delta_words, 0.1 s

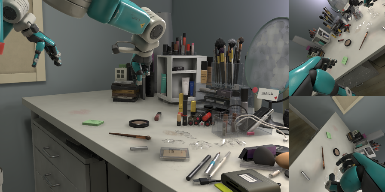R -19 99 756, 0 100 0, -21 0 98, 12, tips 11 16 72, 11 46 73, 4 29 49, -6 27 44, -14 26 40. L -267 52 845, 0 100 0, -65 0 -76, 63, tips 10 8 81, 14 -69 82, 3 -70 83, -8 -70 80, -19 -69 68. Camera 1008, 0 16 99, 100 0 0

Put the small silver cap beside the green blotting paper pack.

R down 21 tipaway 0 open 1t500500500i500500500m500501500l500499500 L right 1 down 20 near 1 tipaway 0
